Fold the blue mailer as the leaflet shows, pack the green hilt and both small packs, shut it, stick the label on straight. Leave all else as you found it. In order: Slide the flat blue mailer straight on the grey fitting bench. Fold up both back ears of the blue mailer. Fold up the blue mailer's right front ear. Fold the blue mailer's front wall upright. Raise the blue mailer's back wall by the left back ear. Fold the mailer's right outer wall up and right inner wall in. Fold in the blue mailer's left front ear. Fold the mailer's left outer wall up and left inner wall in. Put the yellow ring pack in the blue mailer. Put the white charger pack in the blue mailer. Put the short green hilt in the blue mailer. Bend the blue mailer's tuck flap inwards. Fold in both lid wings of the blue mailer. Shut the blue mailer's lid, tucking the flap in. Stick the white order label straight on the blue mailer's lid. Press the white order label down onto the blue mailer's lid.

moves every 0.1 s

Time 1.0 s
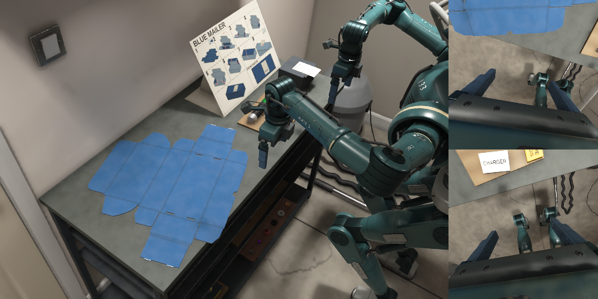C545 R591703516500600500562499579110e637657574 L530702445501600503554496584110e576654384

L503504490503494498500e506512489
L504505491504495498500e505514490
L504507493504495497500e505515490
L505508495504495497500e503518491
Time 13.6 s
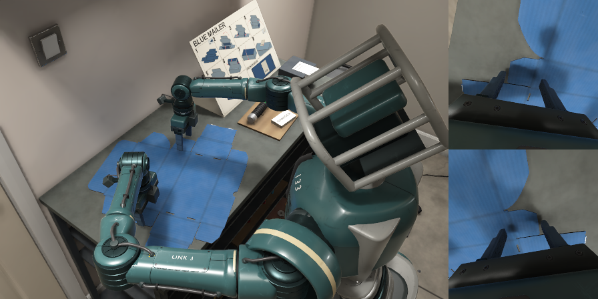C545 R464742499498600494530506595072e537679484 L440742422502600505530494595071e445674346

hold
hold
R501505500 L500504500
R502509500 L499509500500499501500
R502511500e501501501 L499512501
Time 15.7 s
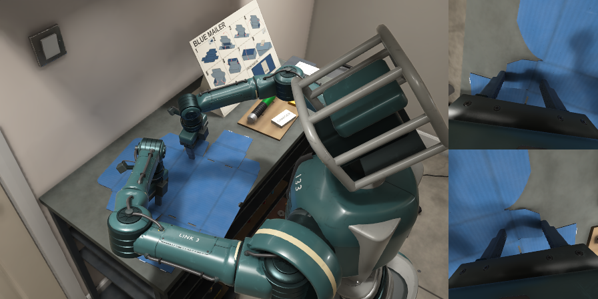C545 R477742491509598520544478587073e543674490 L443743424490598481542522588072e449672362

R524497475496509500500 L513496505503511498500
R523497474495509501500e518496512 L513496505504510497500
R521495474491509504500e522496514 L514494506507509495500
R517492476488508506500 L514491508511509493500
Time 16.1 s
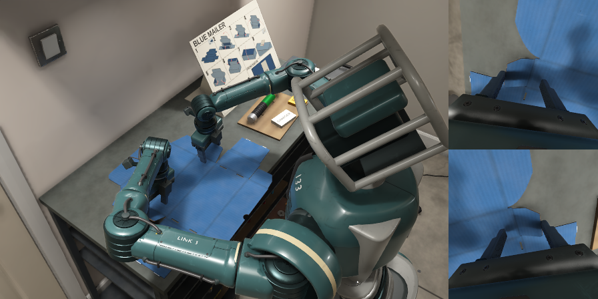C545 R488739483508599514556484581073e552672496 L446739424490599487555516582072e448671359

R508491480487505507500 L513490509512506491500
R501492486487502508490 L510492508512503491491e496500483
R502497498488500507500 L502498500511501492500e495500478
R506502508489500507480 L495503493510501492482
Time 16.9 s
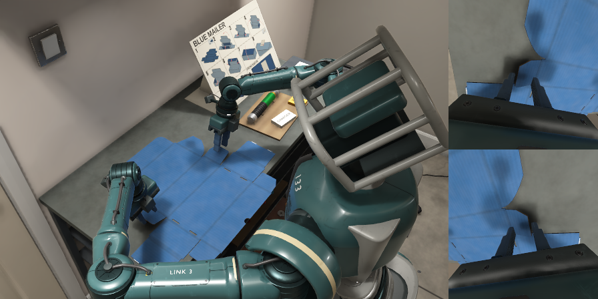C545 R495740488487597482558523579032e575677504 L442740417513597519558477578032e445675335

R500516502490500507500 L499517500509500493500
R494510494492500506500 L505510507508500494500
R494499492494500505500 L505499508507500495500
R496490493494500504500e505497501 L504490506506500496500
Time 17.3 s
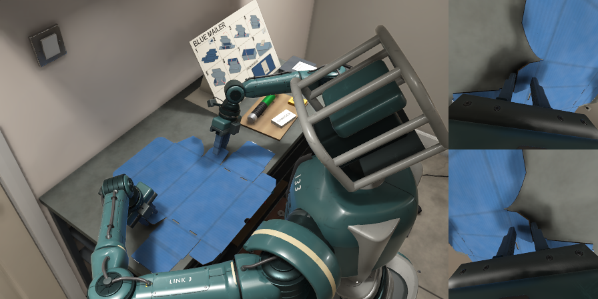C545 R493742486478593470555537575032e579681505 L443742419522593530555463575032e445680331

R495484493493500505500 L506484507507500495500
R492482490492500506500 L509482511509500493500
R490484486494500505500 L510484513506500495500
R489488483497500502500 L512488515
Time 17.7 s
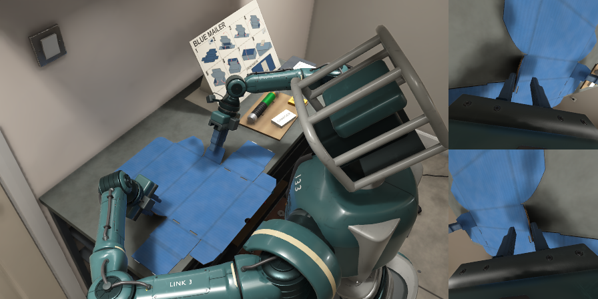C545 R490735481471588462552548571032e580680505 L447735424528588539552452571032e446680330

R487492481500500500500 L514493518
R486498481502500498500 L514498519498500502500e498493521
R487504482505500496500 L513504519495500504500e499494524
R488509483507500495500 L512509518493500505500e500496529
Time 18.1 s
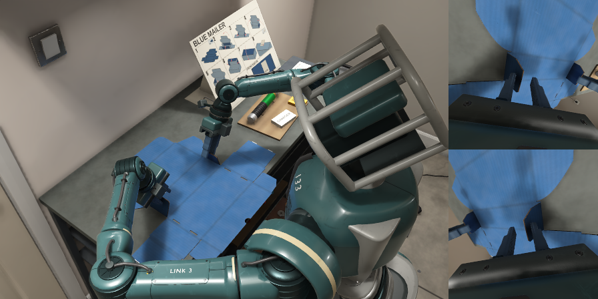C545 R484734473475591467554541573032e572679504 L453735433525591534554458573032e445678338

R489514484508500494500 L511514515491500506500
R491518488509500494500 L509517512491500507500
R494517492508500495500 L506517508493500506500
R496512495506500495500 L504513505494500504500
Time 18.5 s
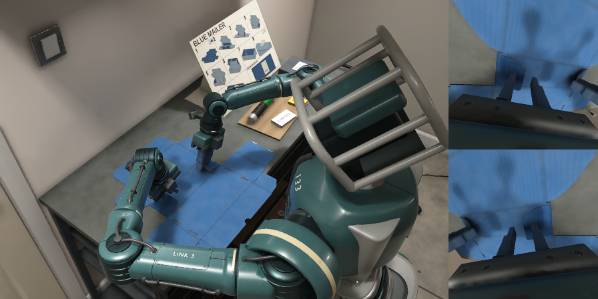C545 R480741469484596478557527578032e562679500 L456742437516596522557473577032e446677351

R497498496506500495500 L503498504494500505500
R497483496507500495500 L503482504493500506500
R498476496508500494500 L503475503492500506500
R498477496508500494500e485479493 L502477503492500505500
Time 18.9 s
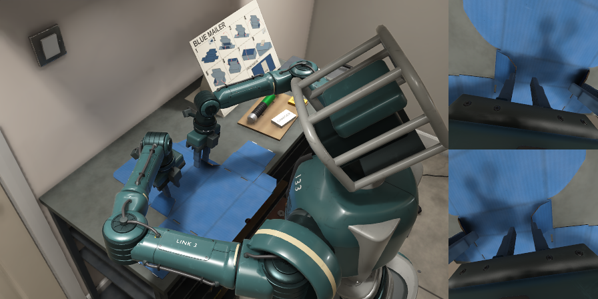C545 R479734467492599489559513580032e555674497 L457734439508599511559487580032e447672358

R499486498 L501486502496500503500
L501496500499500501500
R500500500500500500500 L500500500
hold
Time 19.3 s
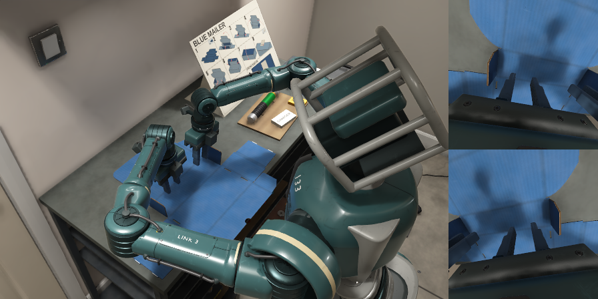C545 R479732467494599492559510580032e552671496 L458732439506599508559490580032e448669361

hold
hold
hold
hold
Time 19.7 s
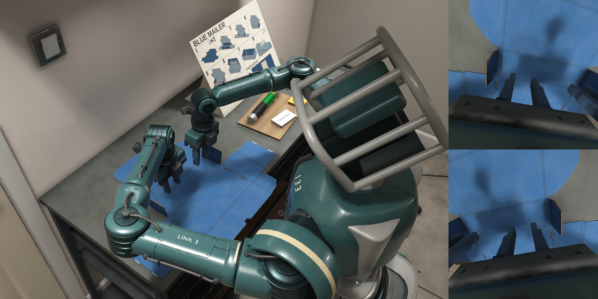C545 R479732467494599492559510580032e552670496 L458732439506599509559490580032e448670361

R514501496499496502500 L508501496499500501508
R529501493498491504496 L516503491499500501521e499496497
R541502492498487506500 L522503487498500501500
R548503492498485507486 L525504485498500502525
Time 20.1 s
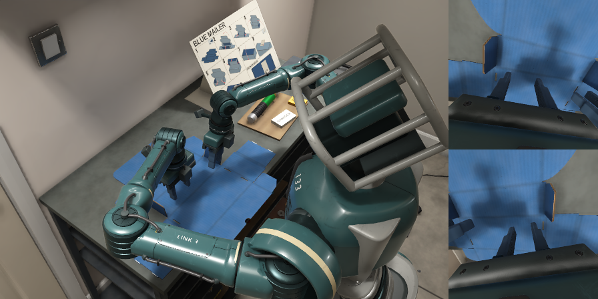C545 R493732463488599488545516588032e564671501 L465733435504600506559492580054e448668359

R551505497497484508500 L527506484498500502500
R551506502497484508477 L528505484498500501520
R551507505498484507500 L527506484497500501500
R551508506498484507476 L526508484497500502517
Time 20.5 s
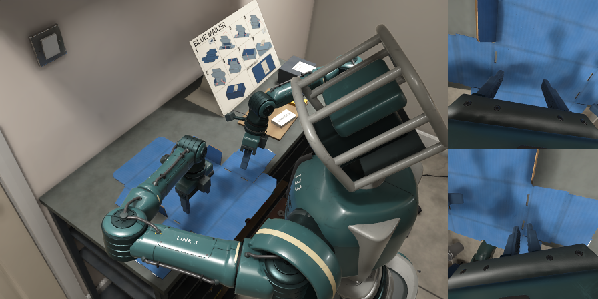C545 R516735464480596480520524595011e590674506 L477736428502600503559497580083e447669358

R551508506497484507500 L523514486498500502500e501501504
R550509506497484507500 L517520489498500501508
R545517504497483507500 L510522494
R535525501498484507500 L505522497499500500500
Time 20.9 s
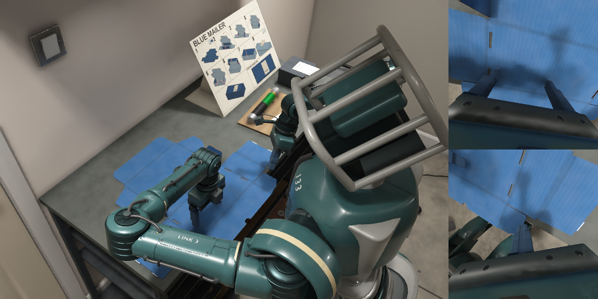C545 R537741465475592470493529595000e619675501 L484744423500600500559500580096e448671360

R518530496498486506500 L502518499
R503528494498488505500 L500512500
R496512495499491504500 L500513500
R496493496500494504500
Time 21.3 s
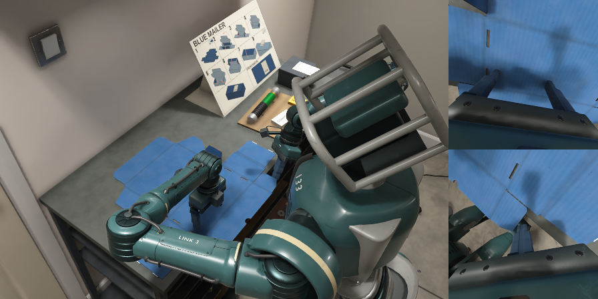C545 R539749463473589464475529592000e622676500 L484746423500600501560500580096e448673360

R495480494500493505500
R493475491500491506500
R488476484501489505500
R485481479504489503500e477498509
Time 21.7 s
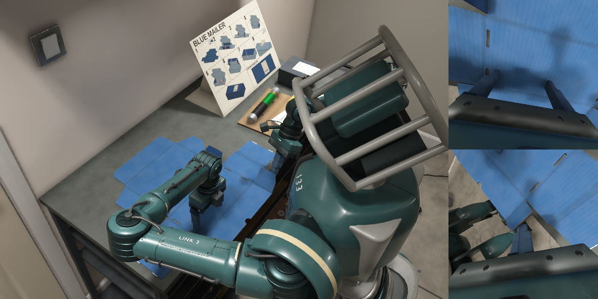C545 R535739458472588462460525588000e622675500 L484746423500600501560500580096e448673360

R484488478508489501500
R483496478511488499500
R484503480512488497500
R487507483513489495500
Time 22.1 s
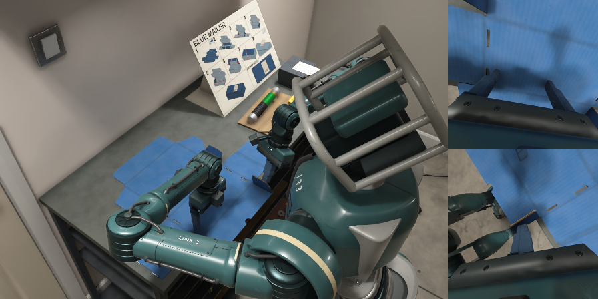C545 R528738449480594474445511582000e603676505 L484746423500600500560500580096e448673360

R490511486513490494500
R491514489513490493500
R493515492511491494500
R495513496508493495500
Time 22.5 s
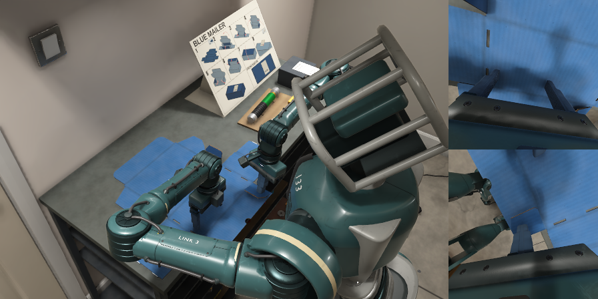C545 R525743444492599490434502575000e581678505 L484746423500600500560500580096e448673360

R498507498504496497500
hold
hold
R494495490502498501510e484496497
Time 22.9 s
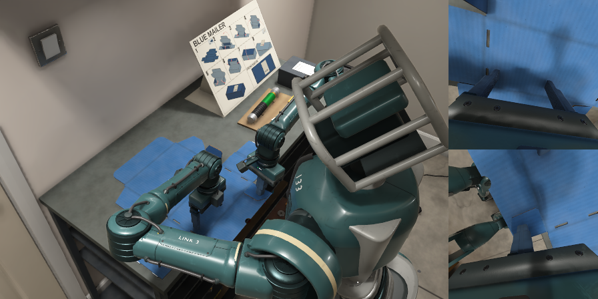C545 R524744444494599492432501573000e577678505 L484746423500600500560500580096e448673360

R489490479505497503512e466493492
R487488474506497503500
R489489476505497503513
R496492486504497503500
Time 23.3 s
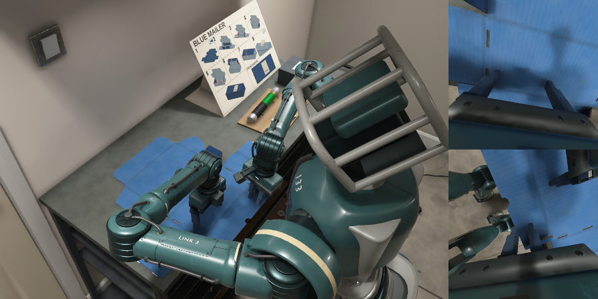C545 R520739433489599501428491569021e560676500 L484746423500600500560500580096e448673360

R503495496503497503514
R507499505504497503500
R509502511505497502519
R507504513505497503500
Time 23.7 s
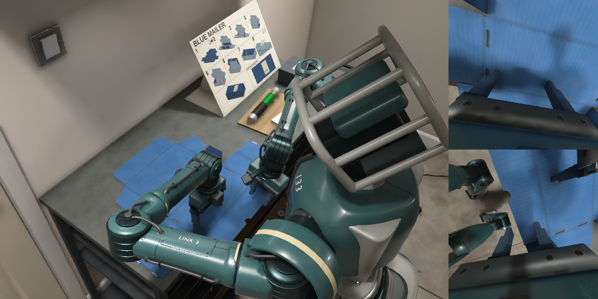C545 R523738435484599507426484565048e560674500 L484746423500600501560500580096e448673360

R505506514506497503518
R504509513506497503500
R502513512506497503507
R499517509505497503500
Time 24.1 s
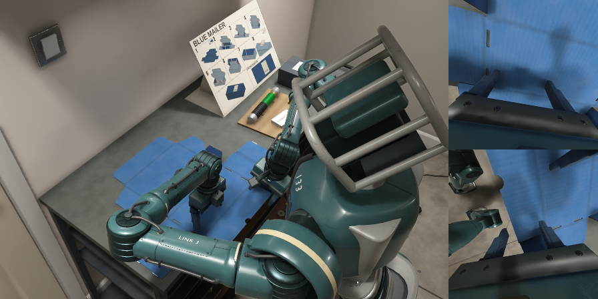C545 R525743441479597515424474560065e564676501 L484746423500600501560500580096e448673360

R496518506504497503500
R494511505503498502500
R494502504501499500486
R497494502
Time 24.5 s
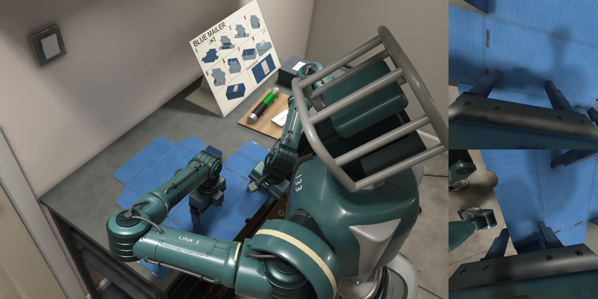C545 R523746442476596518423471557057e563678501 L484746423500600501560500580096e448673360

R500488500500500500478
R499484500
R496482502500501500487
R493482504
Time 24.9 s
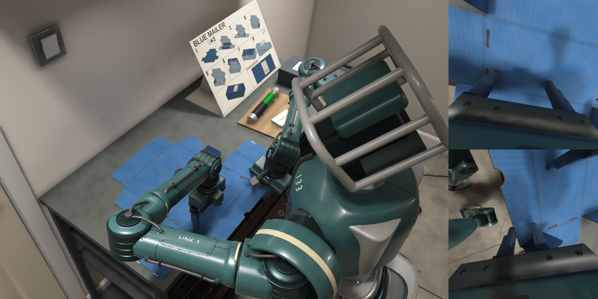C545 R523740443477596518423471557032e563675501 L484746424500600501559500581096e448673360

R490481506500500501490e503484502 L501513498499501500500
R487483507e503485503
R485485508500500501493e504487502
R485489508
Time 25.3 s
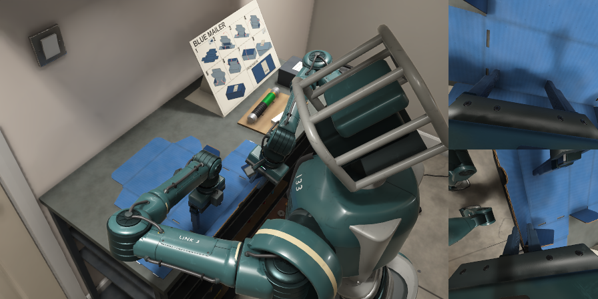C545 R520733445477596518423471557016e565669502 L484746424499600501558500581096e448673360

R487494507500501501493
L502513498
R496501502500500501492
R499502500
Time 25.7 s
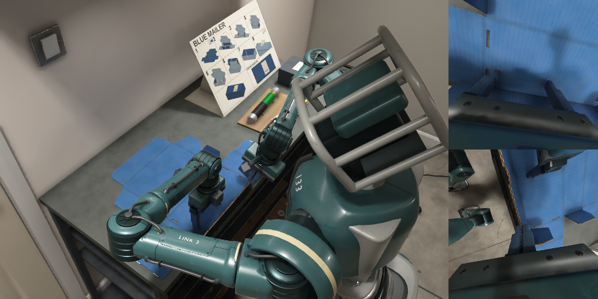C545 R518732447476596518423470556003e565667502 L484746424499600501558500581096e448673360

R500503499
hold
L501512498499501499496
R499503500496501495500 L500507498498501498500
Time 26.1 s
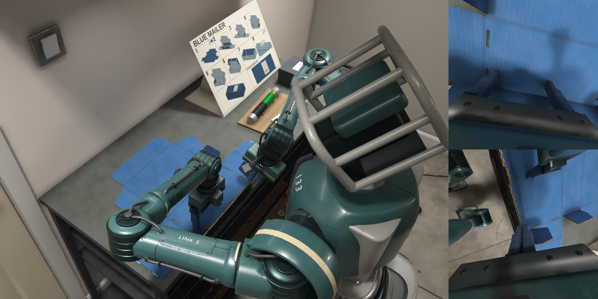C545 R518732446476595518423470556003e565667502 L484746424500600500558500581092e448673360

R496502502492501490500 L497498499497501496483
R494502504489501486500 L489480500494501493500
R494503504488500485500 L481462502492501491482
R495504504489500486500 L472462505492501489500
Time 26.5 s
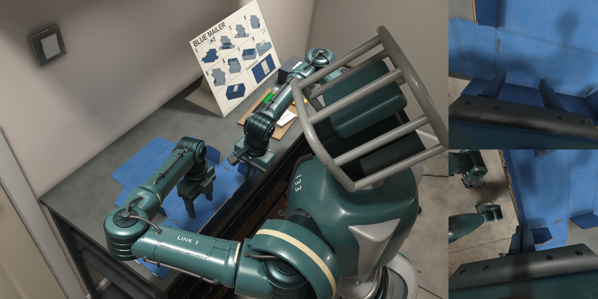C545 R515731448494600505420493559003e566667502 L478735424511599491559501581065e448670359

R496504503491500489500e499504500 L463471506492500488483e501490503
R498505501494500493500e499503500 L456481507492500489500e503494509
L454488508492501490483
L456495507492501490500
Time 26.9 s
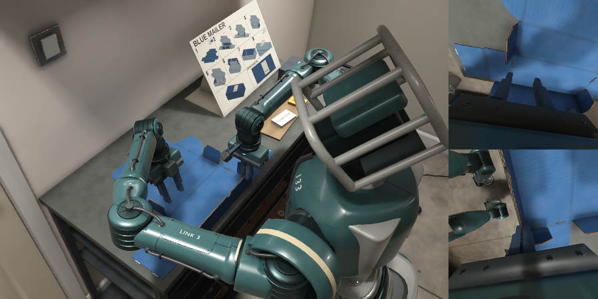C545 R514730449502600500419502559002e565667502 L458727427528594479560500580039e449668364

L459500507493500490487
L468509505494500492500
L479520502494500493500
L489520501496500495500
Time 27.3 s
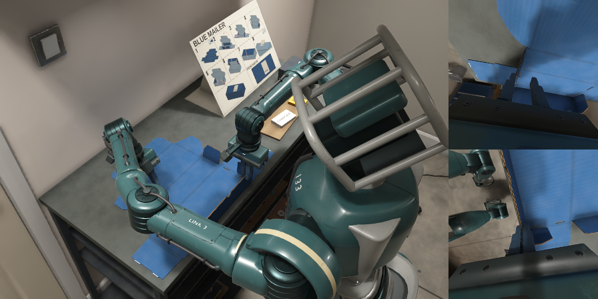C545 R514730449502600500420502559002e565667502 L446731429540587471560500580030e456673377

hold
L499509501
L500508501500500501500
hold
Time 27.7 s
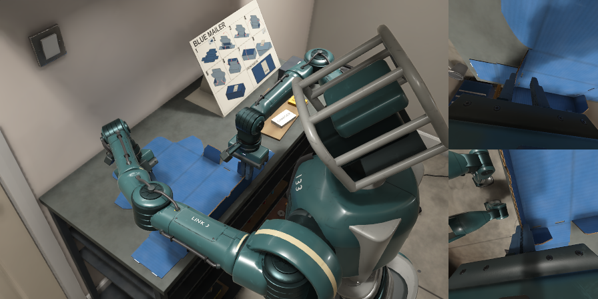C545 R514730449501600500420501560002e565667502 L445731428540586470560501580031e457674379

hold
L500508501501500500506
L500508501501500500512
L499507500
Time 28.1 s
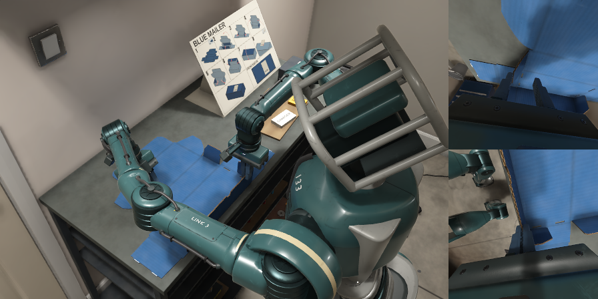C545 R514730449502600500420501560002e565667502 L445732428540586469560501580043e457675379

L499506501
L500509502
L500512502
R501505499498499499500 L501514503
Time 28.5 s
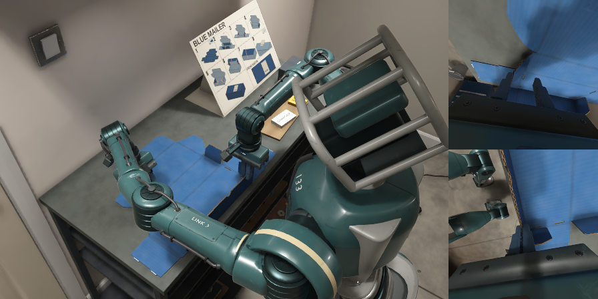C545 R514730449502600499421502561002e566667502 L444733428540587469559501580043e457675379

L502515504502500500500
L503513504
hold
hold
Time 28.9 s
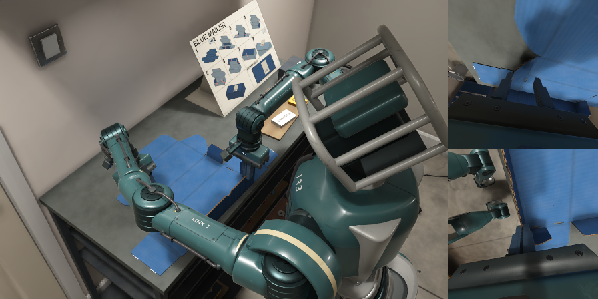C545 R515730449503600499421503562002e566667502 L443735427539587469559502581044e458676380

hold
L506502504
L506496503
L505493501
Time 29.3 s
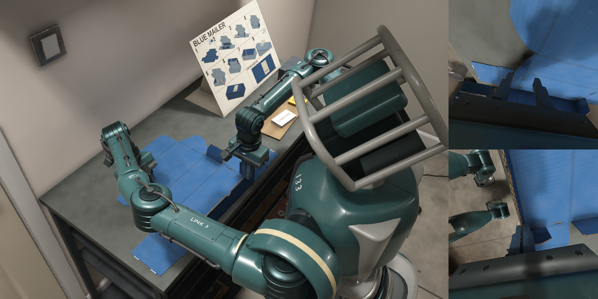C545 R514730449503600499421503561002e566667502 L445733428539587470560501580043e457675379

L502491499
L500493499
hold
hold
hold
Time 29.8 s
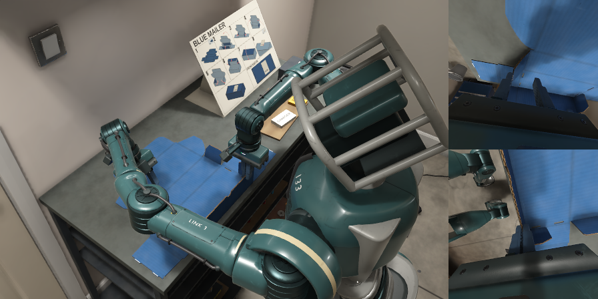C545 R514730449503600499420502560002e565667502 L445731428540587471559500580043e456674377

hold
hold
L499502501
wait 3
L500501500500500500505
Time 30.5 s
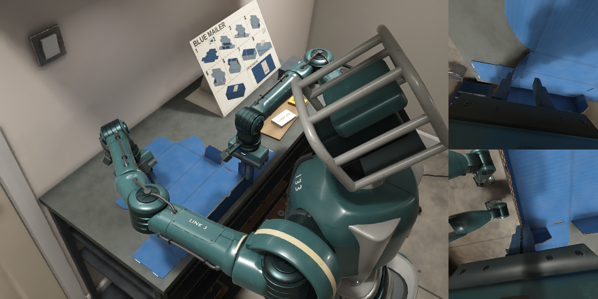C545 R514730449503600499420502560002e565667502 L445731428540587471559500580043e456674377

hold
hold
L499500500
L499500500500500500510
